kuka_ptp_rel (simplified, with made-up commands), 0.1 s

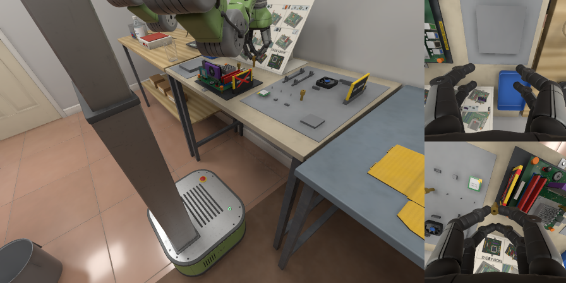R joints -27 -12 47 82 110 160 27, 422 -23 934, 0 1 -100, -33 94 1, 9, tips 19 -13 146, 18 12 145, -18 5 145, -18 -5 145. L joints 27 1 38 79 105 165 -14, 456 392 943, 0 0 -100, 3 100 0, 72, tips 18 44 147, 18 -44 147, -18 -44 147, -18 44 147. Torso joints 773. Base. Camera -134 -555 1193, 37 65 -66, 80 -58 -13

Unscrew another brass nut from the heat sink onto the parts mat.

R: PTP_REL {A1 3.34, A2 -0.68, A3 0.48, A4 -0.04, A5 0.48, A6 -1.09, A7 -3.14}
R: GRIP(0.0)
